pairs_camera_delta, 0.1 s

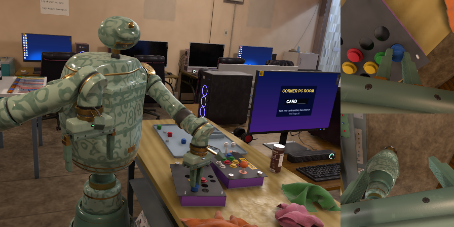R -216 126 795, -6 96 28, -73 15 -67, 110. L 94 258 1101, -7 96 27, -74 13 -66, 19. Base. Camera 1463, 7 -96 -27

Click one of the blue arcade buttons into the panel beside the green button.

R: position x=+0 y=+0 z=+0 | L: position x=-1 y=+10 z=+3 rotation rx=-0.1 ry=+0.0 rz=+0.0 grip=-19 | base forward=+0 left=+0 turn_left=+0.0
